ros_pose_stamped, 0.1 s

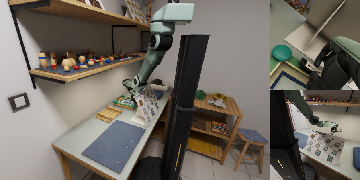R 237 -460 58, 0 0 -100, -93 36 0, 5, tips 23 38 129, 25 70 130, 8 54 75, -14 52 68. Base. Camera 196 845 741, 4 -93 -38, -100 -6 3
pose: {position: {x: 0.2374, y: -0.4604, z: 0.0581}, orientation: {x: 0.567, y: -0.824, z: 0.001, w: 0.000}}
gripper: {position: 0.0051}
thumb: {thumb_x: 0.0232, thumb_y: 0.0379, thumb_z: 0.1288}
index: {index_x: 0.0246, index_y: 0.0699, index_z: 0.1303}
middle: {middle_x: 0.0082, middle_y: 0.0542, middle_z: 0.0754}
ring: {ring_x: -0.0142, ring_y: 0.0520, ring_z: 0.0676}
base: {forward: 0.0000, left: 0.0000, turn_left: 0.000}

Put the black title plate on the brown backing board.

pose: {position: {x: 0.2352, y: -0.4608, z: 0.0560}, orientation: {x: 0.574, y: -0.819, z: -0.001, w: 0.004}}
gripper: {position: 0.0000}
thumb: {thumb_x: 0.0241, thumb_y: 0.0432, thumb_z: 0.1271}
index: {index_x: 0.0255, index_y: 0.0648, index_z: 0.1279}
middle: {middle_x: 0.0082, middle_y: 0.0534, middle_z: 0.0759}
ring: {ring_x: -0.0142, ring_y: 0.0521, ring_z: 0.0677}
base: {forward: 0.0001, left: 0.0000, turn_left: 0.000}
